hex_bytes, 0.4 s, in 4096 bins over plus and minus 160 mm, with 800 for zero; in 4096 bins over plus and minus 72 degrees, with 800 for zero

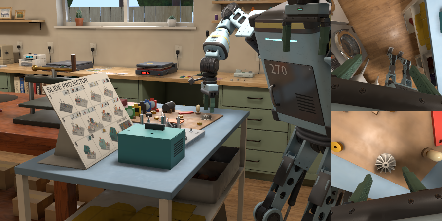R 206 422 1947, 0 100 -1, -25 1 97, 69. L 382 84 1167, 0 100 0, -56 0 83, 110. Base. Camera 1282, 0 22 98, 100 0 0

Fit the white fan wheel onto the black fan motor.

8898088797F37FC7F05F9800800800800800800000800800800
